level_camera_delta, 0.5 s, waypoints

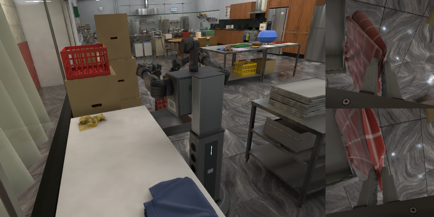R 36 648 2008, -23 91 34, -31 -40 86, 9. L -85 647 1965, 0 90 43, -30 -41 86, 8. Base. Camera 1604, -2 40 92, 100 5 0

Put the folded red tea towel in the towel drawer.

R554624349500500500496 L554625349500500500498 B500500500
